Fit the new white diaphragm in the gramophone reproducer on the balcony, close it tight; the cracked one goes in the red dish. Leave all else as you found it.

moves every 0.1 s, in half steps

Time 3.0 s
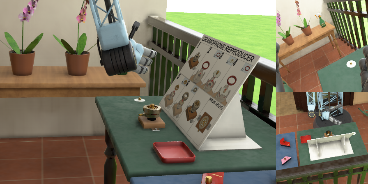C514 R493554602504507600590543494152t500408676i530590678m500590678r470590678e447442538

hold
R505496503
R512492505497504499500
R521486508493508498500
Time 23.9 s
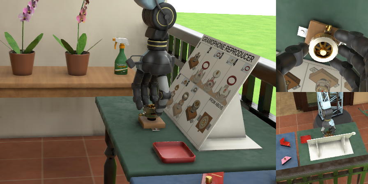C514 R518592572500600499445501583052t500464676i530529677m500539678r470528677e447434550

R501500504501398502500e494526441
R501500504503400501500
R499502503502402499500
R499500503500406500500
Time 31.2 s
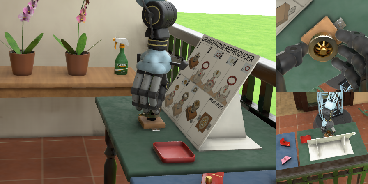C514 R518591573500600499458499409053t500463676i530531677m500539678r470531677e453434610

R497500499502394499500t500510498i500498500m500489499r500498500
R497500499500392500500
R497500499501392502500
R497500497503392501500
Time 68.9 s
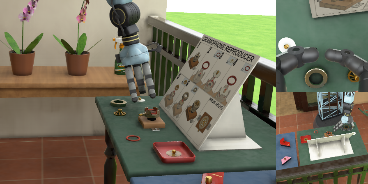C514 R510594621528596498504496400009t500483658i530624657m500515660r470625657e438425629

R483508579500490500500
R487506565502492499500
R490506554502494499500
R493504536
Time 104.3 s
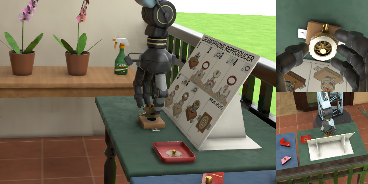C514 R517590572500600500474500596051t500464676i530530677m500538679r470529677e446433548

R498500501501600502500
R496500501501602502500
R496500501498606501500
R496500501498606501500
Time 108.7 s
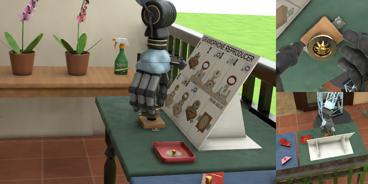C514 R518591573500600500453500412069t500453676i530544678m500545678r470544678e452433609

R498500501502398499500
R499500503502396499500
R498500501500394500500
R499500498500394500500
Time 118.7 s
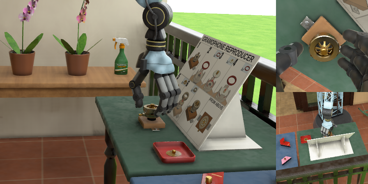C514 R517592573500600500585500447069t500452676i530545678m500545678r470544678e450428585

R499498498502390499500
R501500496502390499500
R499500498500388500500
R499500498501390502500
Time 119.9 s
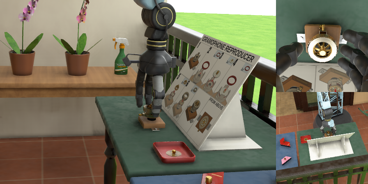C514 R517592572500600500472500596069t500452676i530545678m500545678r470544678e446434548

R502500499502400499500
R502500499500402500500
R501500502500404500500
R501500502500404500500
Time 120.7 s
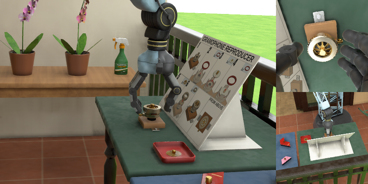C514 R518592572500600500400500493069t500452676i530545678m500545678r470544678e444444529

hold
hold
hold
R499500503t500501500i500498500m500499500r500498500
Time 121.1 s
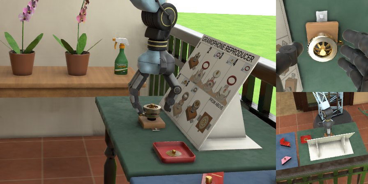C514 R518592572500600500401500487069t500452676i530545678m500545678r470544678e444445528

R498500501t500505500i500495500m500495500r500495500
Rt500508500i500492500m500492500r500492500
Rt500511500i500490500m500489500r500489500
Rt500512500i500489500m500488500r500488500
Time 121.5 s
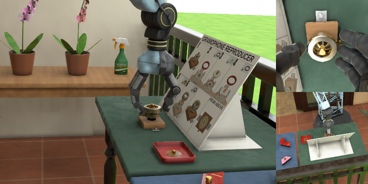C514 R518592572500600500401500488057t500459676i530538678m500539678r470537678e444445528

Rt500510500i500494500m500501500r500494500
Rt500499500i500494500r500495500
R498502501500504500500t500505498i500499499m500495498r500498499
R498502501500524500500t500510497i500496498m500490498r500496498
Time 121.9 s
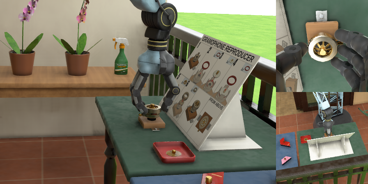C514 R518592572500600500401500489055t500461676i530530678m500540678r470529678e444445529

R498500501500550500500t500516496i500495498m500488498r500494498
R497500499500572500500
R497498499500588500500t500515496e503476535
R497500499498596501500
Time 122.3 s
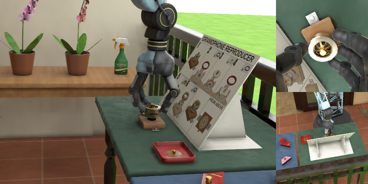C514 R518592572500600500407500537053t500463676i530526676m500539678r470524676e445441535

R496500499498600501500i500499500m500488498
R496498501500602500500
R496500501500602500500
R496500501498602501500
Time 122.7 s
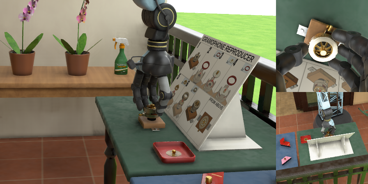C514 R518592572500600500457500590052t500463675i530525676m500539678r470524676e446435545

R496498501498602501500
R496498501500604500500
R496500501500606500500
R497500503498606501500
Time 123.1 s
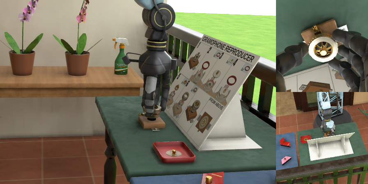C514 R517592572500600501532499595052t500464675i530525677m500539678r470525677e447431557

R497500503498608501500
R497500503498610501500e506490553
R499500503499610503500
R499500503499610503500
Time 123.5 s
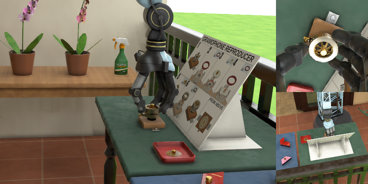C514 R517592572500600500590500543053t500464675i530526677m500540678r470525677e449429568

R499500504498612501500
R501500502498610501500
R501500502498610501500
R501500502498610501500
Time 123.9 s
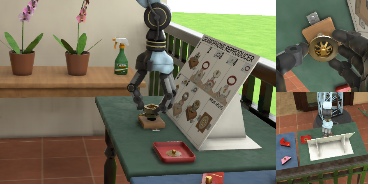C514 R517592573500600500593500462053t500464675i530526677m500540678r470525677e450428581

R500500500498610501500
R500500500500610500500
R502500499500610500500
R501500497499608503500
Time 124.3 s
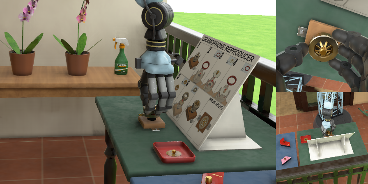C514 R517592573500600500535500406052t500464675i530526677m500540678r470525677e451429593

R499500498499606503500
R499500498498606501500
R499500496500604500500
R499500496500602500500
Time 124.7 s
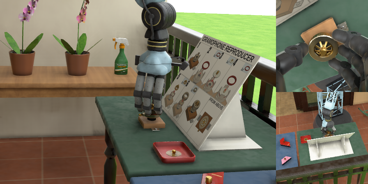C514 R518592573500600500458500409052t500464675i530526677m500539678r470525677e453432606

R499500496498590501500t500513497i500498499r500498499
R497500497498574501500
R497500497498554501500
R497500497500536500500
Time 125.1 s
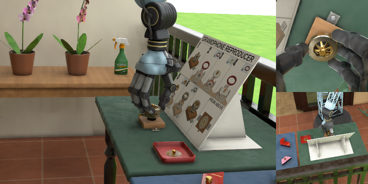C514 R518592573500600500417500445051t500464675i530525676m500538678r470524676e453436614

R496500499500520500500
hold
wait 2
Rt500508498i500499500m500493499r500500501
Rt500501500i500499500m500499500r500500501
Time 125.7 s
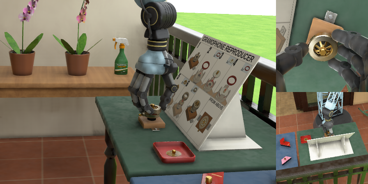C514 R518592573501600500412501452053t500463675i530525676m500539678r470524676e453436615

Rt500499500i500501500m500501500r500501500
hold
Rt500500499i500502500m500501500r500502499
Rt500500499i500502500m500502500r500502500
Rt500497500i500505500m500505500r500505500
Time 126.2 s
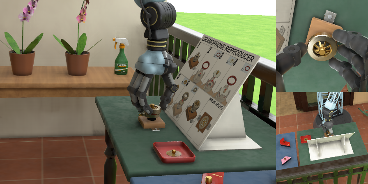C514 R518592573500600500412500452057t500460675i530527676m500540678r470526676e453436615

R499500498t500492500i500513501m500508500r500513501
R499492498501498502500t500487501i500517502m500510500r500518502
R500480500500496500500t500486500i500518501m500511499r500519501
R500464500499492498500t500488500i500516501m500511500r500517501
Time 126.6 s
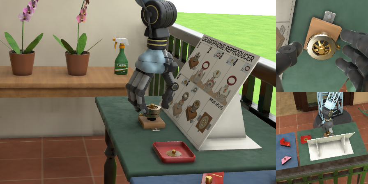C514 R518590573500600500413500451077t500450676i530543678m500550678r470542678e453435615

R498448501500484494500t500489500i500514500m500511500r500514500
R496432501500464487500t500489500i500513500m500511500r500513500
R490422501498444480500t500493500m500507500
R485418500495434477500t500497500m500503500
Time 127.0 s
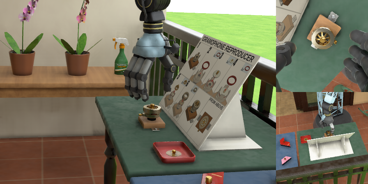C514 R517576573509600500428507431102t500438676i530559678m500563678r470558678e442422610

R480420502490430474500m500499500
R473426502486434475500
R467432502483440478500m500497500
R464446505482452483500
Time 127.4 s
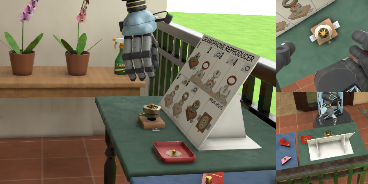C514 R512560573527596499471507405101t500438676i530560678m500562678r470560678e422406599

R464464505486466488500
R468478504489478493500
R477486501495490497500
R488492502497496499500
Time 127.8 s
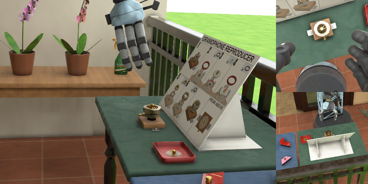C514 R505554574534594496489500401100t500438676i530560678m500561678r470560678e411400597

R496498501
hold
hold
hold
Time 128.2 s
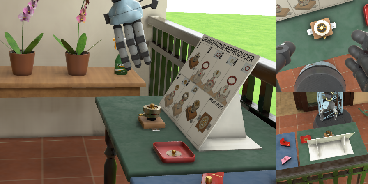C514 R505554574534594496490500400100t500438676i530560678m500561678r470560678e410400597

hold
hold
hold
hold
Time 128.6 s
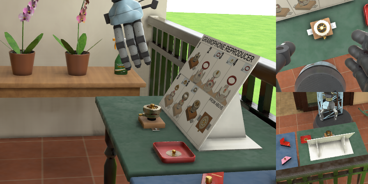C514 R505554574534594496490500401100t500438676i530560678m500561678r470560678e410400597

hold
hold
hold
hold
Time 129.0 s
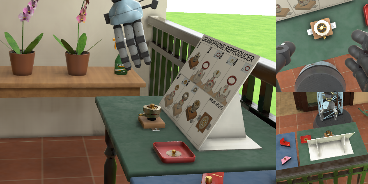C514 R505554574534594496490500401100t500438676i530560678m500561678r470560678e410400597

done
